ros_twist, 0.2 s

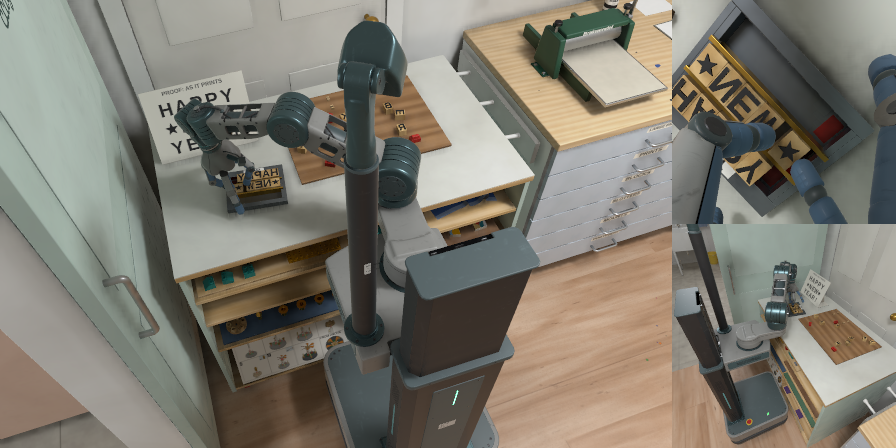R 502 347 43, -3 -24 -97, 13 96 -24, 26, tips 0 -23 157, 98 0 156, 0 22 157, -98 0 156. Base. Camera -623 350 1206, 60 -15 -78, -30 -95 -5

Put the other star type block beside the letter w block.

twist: {linear: {x: -0.003, y: -0.042, z: -0.004}, angular: {x: 0.00, y: 0.00, z: 0.00}}
gripper: {position: 0.029}
thumb: {thumb_x: 0.000, thumb_y: 0.000, thumb_z: 0.000}
index: {index_x: 0.049, index_y: 0.000, index_z: -0.032}
middle: {middle_x: 0.000, middle_y: 0.005, middle_z: 0.000}
ring: {ring_x: -0.065, ring_y: 0.000, ring_z: -0.042}
cmd_vel: {linear: {x: 0.000, y: 0.000}, angular: {z: 0.00}}
